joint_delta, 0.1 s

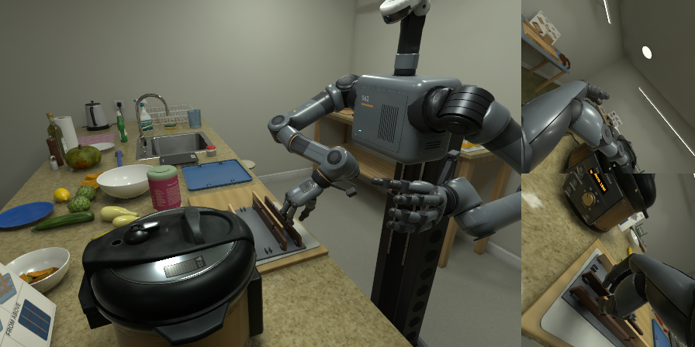R joints 62 24 -89 117 22 -107 94, 429 47 118, 6 -31 -95, 100 7 4, 21, tips 17 28 123, 25 65 124, 6 65 124, -13 41 67. L joints -52 29 20 137 -101 -14 -126, 403 368 351, 90 -39 17, -39 -92 -6, 96, tips 17 13 122, 29 -106 123, 6 -107 125, -18 -107 121. Torso joints 808. Base. Camera 778 748 598, -29 -87 -39, -94 33 -2

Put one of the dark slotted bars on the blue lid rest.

R500500499499499501499501i500500500m500500500r500500500 L500501500499500500501500 B500500500
